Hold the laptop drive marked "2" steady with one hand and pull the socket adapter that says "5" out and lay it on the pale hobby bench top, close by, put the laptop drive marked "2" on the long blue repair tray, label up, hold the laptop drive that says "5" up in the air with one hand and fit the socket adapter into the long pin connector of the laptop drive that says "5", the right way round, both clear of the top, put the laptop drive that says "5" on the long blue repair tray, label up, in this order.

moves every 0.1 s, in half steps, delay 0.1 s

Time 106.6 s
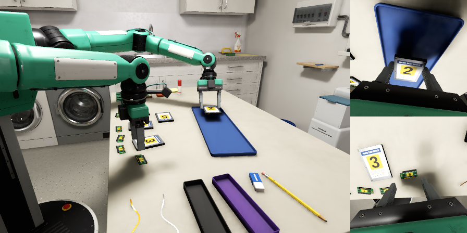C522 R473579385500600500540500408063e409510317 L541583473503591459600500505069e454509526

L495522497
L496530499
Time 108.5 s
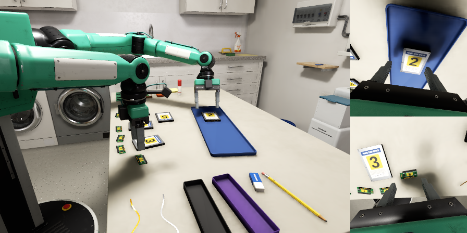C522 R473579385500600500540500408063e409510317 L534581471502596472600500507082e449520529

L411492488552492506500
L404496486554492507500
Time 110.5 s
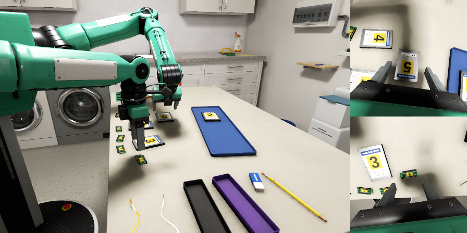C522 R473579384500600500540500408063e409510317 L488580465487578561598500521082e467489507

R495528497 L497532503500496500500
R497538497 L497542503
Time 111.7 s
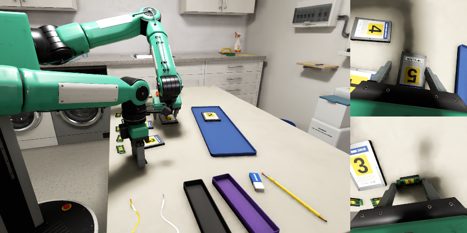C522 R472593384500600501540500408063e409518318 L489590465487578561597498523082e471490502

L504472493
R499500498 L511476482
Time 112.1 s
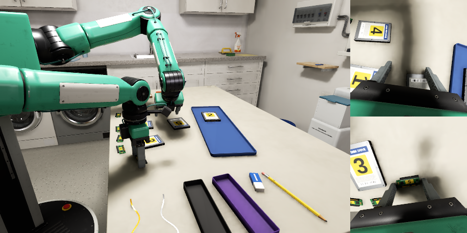C522 R473593384500600500540500408063e409518318 L491586462486579560597500523082e471488500

L511516486
L505524494e514514483
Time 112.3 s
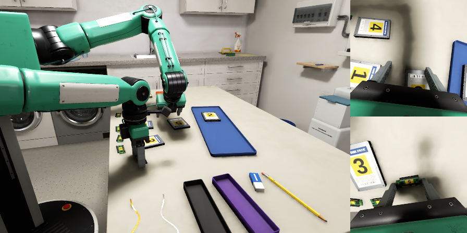C522 R473593384500600500540500408063e409518318 L493588461485579560597500524082e473488497

L499522498e510514491
L498514501
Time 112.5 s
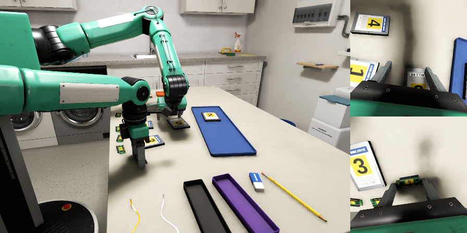C522 R473593384500600500540500408063e409518318 L493590461486578561597499524082e474489496

L498512501
hold
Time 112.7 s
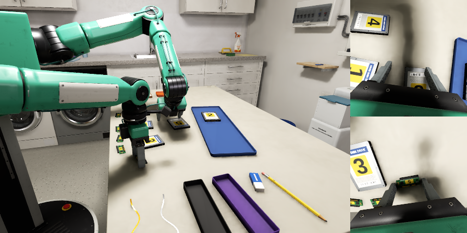C522 R473593384501600500539500408063e409518318 L493590461486578561597498524082e474489496

R498500501
hold
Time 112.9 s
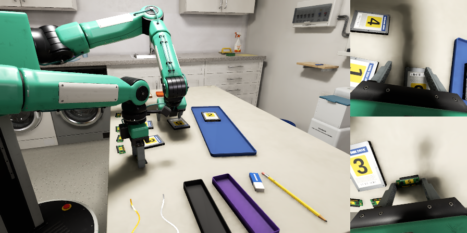C522 R473593384501600500539500408063e409518318 L493590461487578561597497524082e474489495

L496506501
L496490501
L499472498
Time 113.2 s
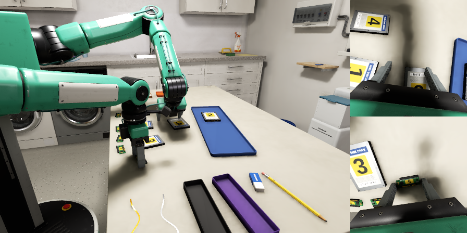C522 R473593384500600500539500408063e409518318 L493590461487578561597498524082e474489496

L510456485497498503500
L523452470499494502500
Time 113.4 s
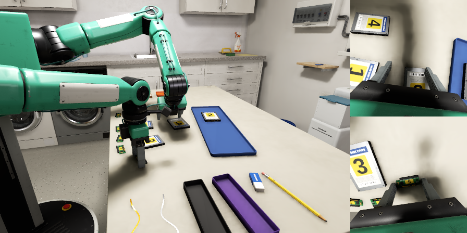C522 R473593384500600500539500408063e409518318 L494586460486579560597499524082e473487497

R499500498 L537468456501490502500e522466439
L542486450500490500500e528468419
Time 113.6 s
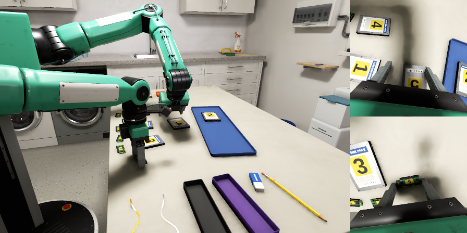C522 R473593384500600500539500408063e409518318 L497582456483579559596500527082e475484491

L536496458500492500500
L523498472500494500500
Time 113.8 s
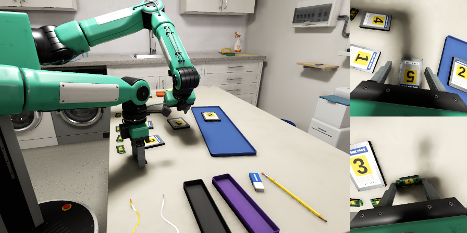C522 R473593384500600500540500408063e409518318 L502581450481579559595500531082e477482483

R498500501 L511498488
L501498498
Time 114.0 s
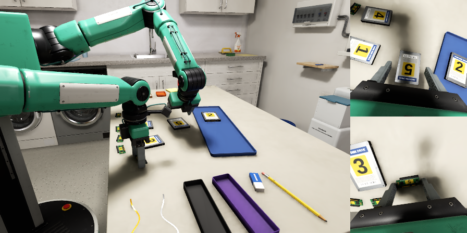C522 R473593384500600500540500408063e409518318 L504581448479578559594500533082e478482481

hold
hold
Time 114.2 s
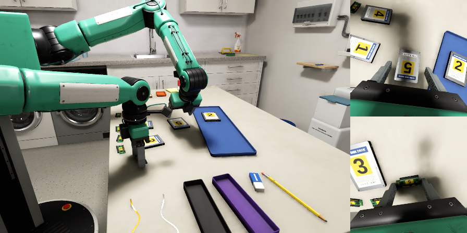C522 R473593384500600500539500408063e409518318 L504581448479578558595500533082e478482481

L498514501
L500530500
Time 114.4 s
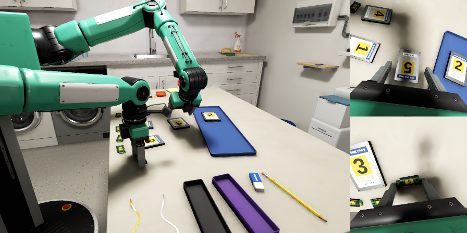C522 R473593384500600500539500408063e409518318 L504582448480579558595500533082e479482481

L500540500
L498542501
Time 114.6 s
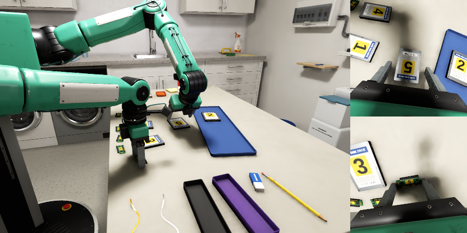C522 R473593384500600500539500408063e409518318 L505586448480578559595500533082e480484479

L498528501
L498512501
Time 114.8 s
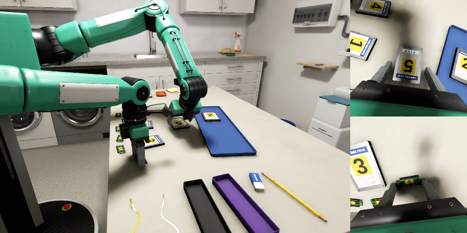C522 R473593384500600500539500408063e409518318 L504591448480578559595500532082e481486478

hold
hold
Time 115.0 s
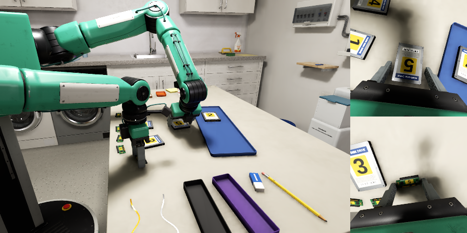C522 R473593384500600500539500408063e409518318 L505592448480578559595500532082e481486478

L498498499
hold
R498500501500500500460 L498498501500500500460
